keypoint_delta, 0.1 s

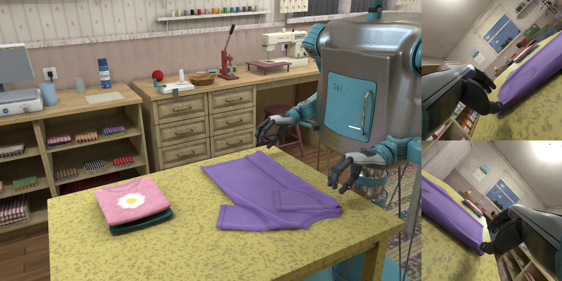R 178 487 1137, -58 77 -28, -69 -64 -33, 35, tips 15 22 125, 21 72 126, 4 72 125. L 332 491 813, -58 77 -27, 70 64 33, 34, tips 15 -22 124, 21 -72 125, 4 -71 125. Base. Camera 547, -2 38 92, 100 5 0

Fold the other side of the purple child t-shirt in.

R499492499502502504500503504t500499500i500500500m500500500 L500500500t500500500i500500500m500500500
